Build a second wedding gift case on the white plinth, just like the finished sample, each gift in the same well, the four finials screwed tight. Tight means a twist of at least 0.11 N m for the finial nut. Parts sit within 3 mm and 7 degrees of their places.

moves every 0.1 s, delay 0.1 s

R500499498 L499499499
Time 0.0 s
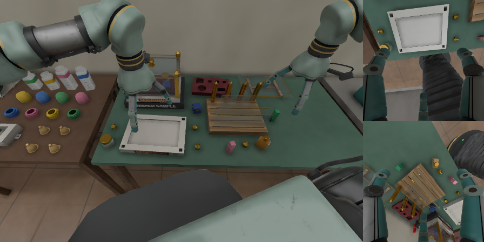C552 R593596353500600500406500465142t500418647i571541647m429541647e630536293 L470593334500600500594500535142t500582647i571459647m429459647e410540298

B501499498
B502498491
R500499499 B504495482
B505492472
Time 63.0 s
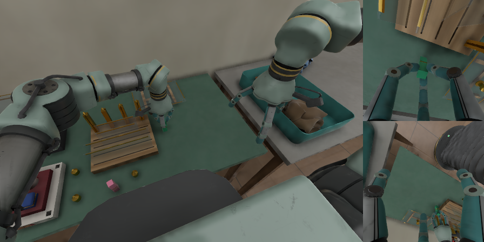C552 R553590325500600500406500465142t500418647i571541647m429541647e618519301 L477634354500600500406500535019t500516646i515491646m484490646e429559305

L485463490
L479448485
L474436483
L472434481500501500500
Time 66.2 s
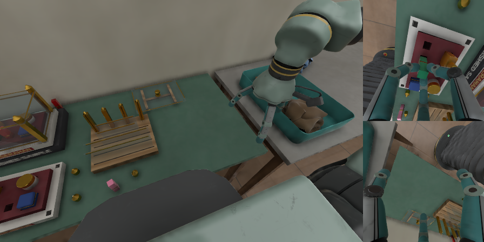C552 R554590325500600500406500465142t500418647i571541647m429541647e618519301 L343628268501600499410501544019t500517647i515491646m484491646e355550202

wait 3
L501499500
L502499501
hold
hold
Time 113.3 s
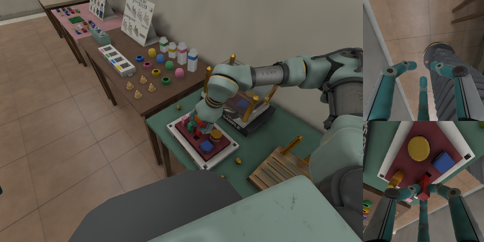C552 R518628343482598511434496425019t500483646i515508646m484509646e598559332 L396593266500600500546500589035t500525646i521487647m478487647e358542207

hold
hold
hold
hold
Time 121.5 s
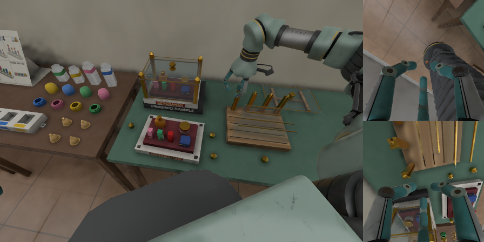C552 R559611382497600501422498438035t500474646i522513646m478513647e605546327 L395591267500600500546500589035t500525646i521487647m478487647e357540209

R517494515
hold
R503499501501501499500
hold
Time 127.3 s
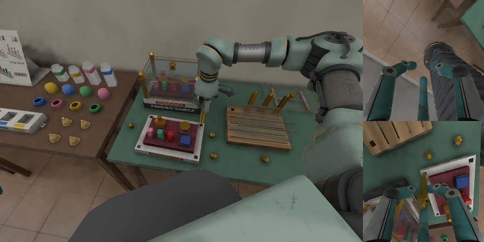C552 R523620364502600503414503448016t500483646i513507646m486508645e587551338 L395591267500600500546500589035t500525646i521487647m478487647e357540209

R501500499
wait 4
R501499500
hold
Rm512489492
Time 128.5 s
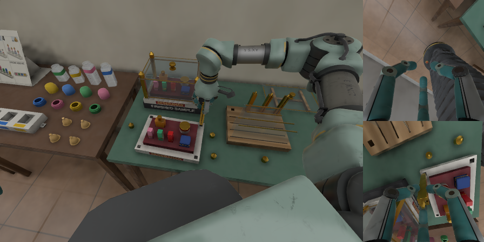C552 R523621364501600503414503448016t500483646i513507646m486507645e587551338 L395591267500600500546500589035t500525646i521487647m478487647e357540209

R501503499i490491493
R501504498
R501504498
R501504498
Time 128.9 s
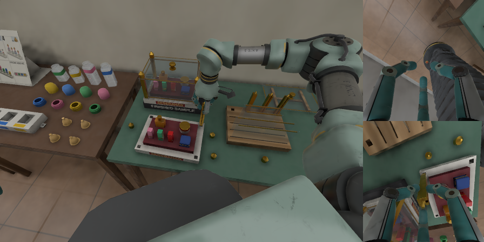C552 R524622364501600501415501448016t500482646i513507645m486507645e588552338 L395591267500600500546500589035t500525646i521487647m478487647e357540209

R501503499
hold
hold
hold
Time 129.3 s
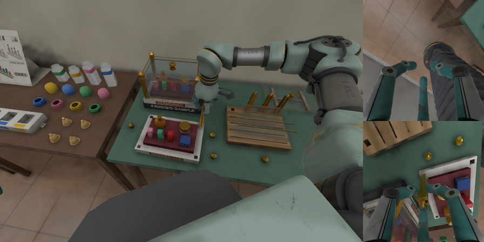C552 R524624364501600501415501448016t500482646i513507645m486507645e588553338 L395591267500600500546500589035t500525646i521487647m478487647e357540209

hold
R500503499
R500507499
R500510499
R501510499
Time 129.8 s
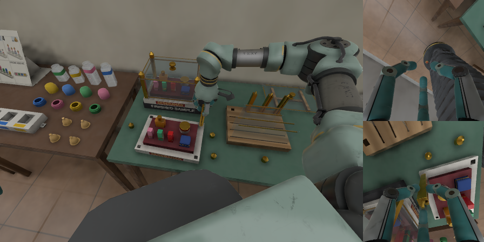C552 R524625364501600501415501448016t500482646i513507645m486507645e588553338 L395591267500600500546500589035t500525646i521487647m478487647e357540209

hold
Rt500510495i492494496m509492495
Rt500503499i497498499m503497499
Rt500499500i501500500m499500500
Rt500498500i502501500m498501500
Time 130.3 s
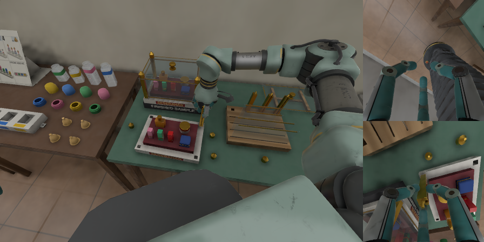C552 R524627364501600501415501448018t500481646i514507646m485508646e587555338 L395591267500600500546500589035t500525646i521487647m478487647e357540209

Rt500497500i503501500m497502500
Rt500497500i503502500m497502500
Rt500497500
Rt500499500
Ri503502500m498501500
Rt500499500i503502500m498501500
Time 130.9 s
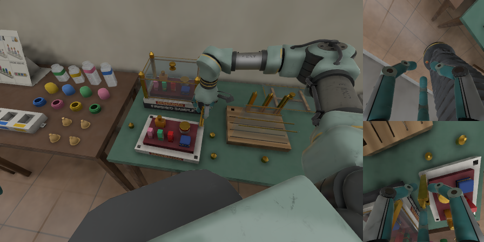C552 R524627364501600501415501448026t500477646i517509646m482510646e587555338 L395591267500600500546500589035t500525646i521487647m478487647e357540209

Rm498502500
hold
Ri501501501m499501501
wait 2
R500493499
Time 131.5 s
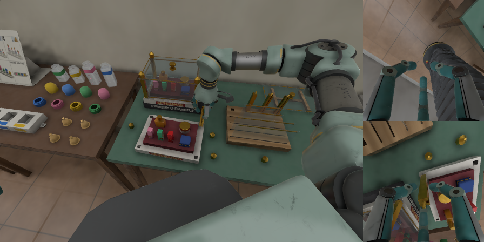C552 R524627364501600501415501448031t500476646i520511647m479512647e587555338 L395591267500600500546500589035t500525646i521487647m478487647e357540209

R501484500
R501469500
R503457500500499500500
R510455501500495500500
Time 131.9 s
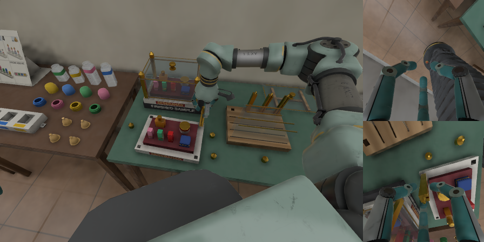C552 R524624364501600501415501448032t500476646i520512647m479512647e588553338 L395591267500600500546500589035t500525646i521487647m478487647e357540209

R520461502500490500500
R537474506500481500500
R553485509499474500500
R569493512499466500500
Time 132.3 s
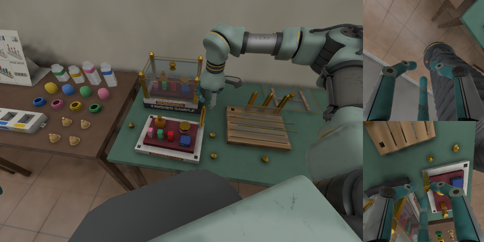C552 R529611365500600501420501440032t500476646i520512647m479512647e592546335 L395591267500600500546500589035t500525646i521487647m478487647e357540209

R579496514500461500500
R584498514500458500500
R586498515500457500500
R587498515500456500500
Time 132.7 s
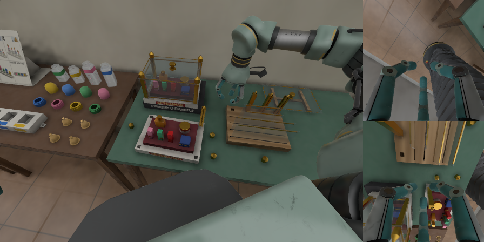C552 R551609369500600500448500415032t500476646i520512647m479512647e606544326 L395591267500600500546500589035t500525646i521487647m478487647e357540209

R587498515500456500500
R587499514500456499500
R587498515500456499500e520498476
R587499514500456499500
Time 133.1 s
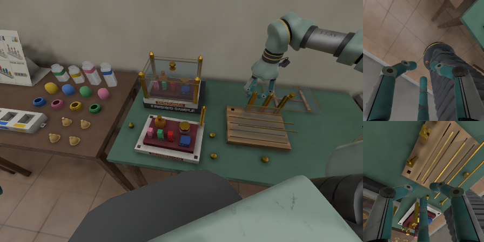C552 R578609374499600500492500400032t500476646i520512647m479512647e617545316 L395591267500600500546500589035t500525646i521487647m478487647e357540209

R585498514500457500500
R577498513500460500500
R566498511501466500500
R550498508501474499500
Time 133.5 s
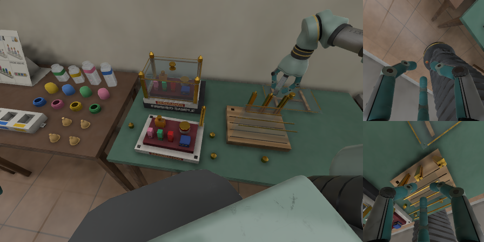C552 R607606374499600500536500407032t500476646i520512647m479512647e623542306 L397588264500600500547500588035t500525646i521487647m478487647e358537206

R535498505501482499500
R520499502500489499500
hold
hold
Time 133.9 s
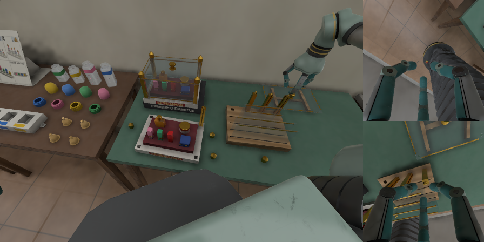C552 R620606377499600500557500418032t500476646i520512647m479512647e623542307 L397588264500600500547500588035t500525646i521487647m478487647e358537206

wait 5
R499499499
hold
hold
hold
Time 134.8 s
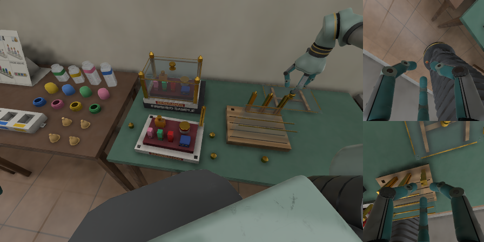C552 R621606377500600500558500419032t500476646i520512647m479512647e623542307 L397588264500600500547500588035t500525646i521487647m478487647e358537206

R499506499
R499513498
R499524498501501500500
R500531498
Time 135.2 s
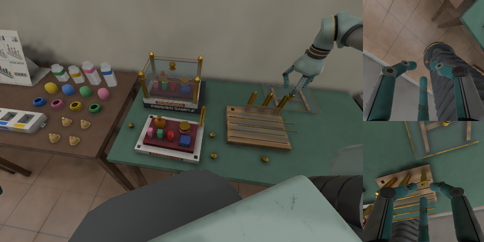C552 R621608377500600500558500419032t500476646i520512647m479512647e623542307 L397588264500600500547500588035t500525646i521487647m478487647e358537206

R500536498
R500537499
R500531499
R500523499
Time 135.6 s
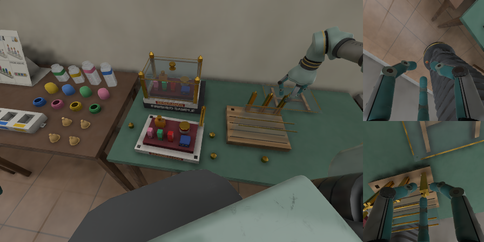C552 R621619377500600500558500418032t500476646i520512647m479512647e622546307 L397588264500600500547500588035t500525646i521487647m478487647e358537206

R500513499
hold
hold
Rt500504501i496498500m504498500
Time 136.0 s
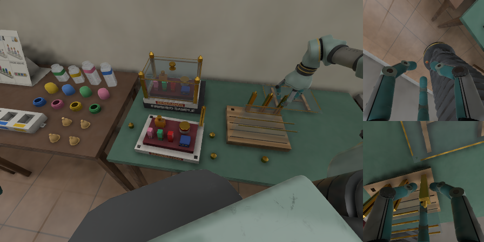C552 R621624377500600500558500418032t500476646i520512647m479512647e622548308 L397588264500600500547500588035t500525646i521487647m478487647e358537206

Ri495497500m505497500
Rt500505500i495497500
Rt500506500i495497500m505497500
Rt500504498i496498498m504498498
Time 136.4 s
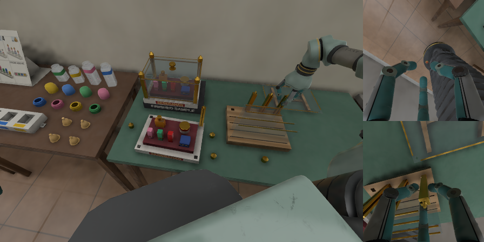C552 R621624377500600501558500418022t500481647i516509647m483509647e622548308 L397588264500600500547500588035t500525646i521487647m478487647e358537206

Rt500507497i491495495m509495495
Rt500511494i486492491m514492491
Rt500512494i485491491m515491491
hold
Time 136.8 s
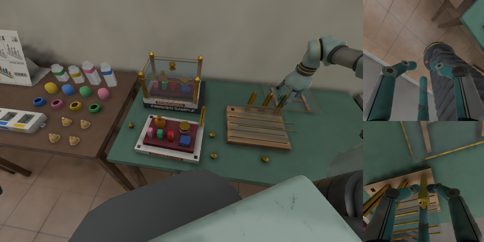C552 R621624377500600500558500418017t500483646i514508646m486508646e622548308 L397588264500600500547500588035t500525646i521487647m478487647e358537206

R500494499
R500489499
R500481499
R500475499
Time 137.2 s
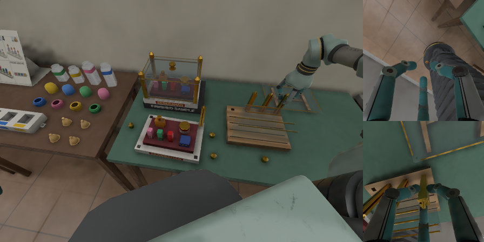C552 R621623377500600500558500418016t500484646i514508645m486508646e622548308 L397588264500600500547500588035t500525646i521487647m478487647e358537206

R500474499
R499478498
R499485499
hold
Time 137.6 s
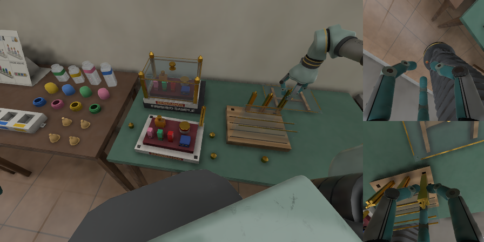C552 R621616377500600501558501418016t500484646i514508645m486508646e623545307 L397588264500600500547500588035t500525646i521487647m478487647e358537206

R500496499
hold
hold
R498494499
R496489499500499500500m513490492
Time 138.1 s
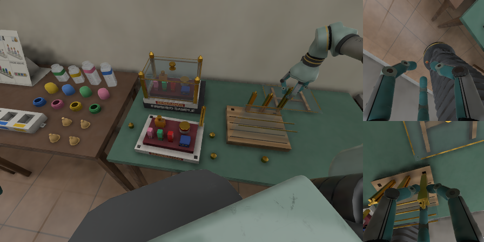C552 R620615377500600500558500418016t500484646i514508645m486508646e623545307 L397588264500600500547500588035t500525646i521487647m478487647e358537206

R492477499500498500500
R488465499500496500500
R483449499500495500500e498480500
R479438499500494500500
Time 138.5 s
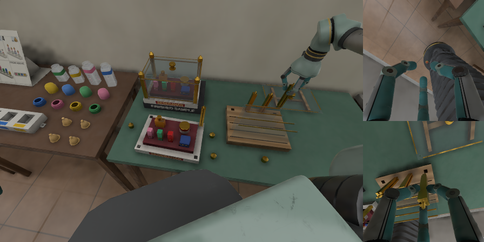C552 R618608377500600501560501420016t500483646i513508645m486508646e623543306 L397588264500600500547500588035t500525646i521487647m478487647e358537206

R476435498500494500500
R475440498500493500500
R474453497500493500500
R470467498499492500500
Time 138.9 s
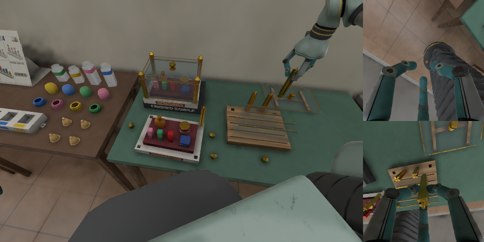C552 R608591381500600501566501425016t500483646i513508645m486508646e620539311 L395591267500600500546500589035t500525646i521487647m478487647e357540209

R461482497499490500500
R451493497499487500500t500512494i487492493
R438500497500483500500
R427505496500480501500
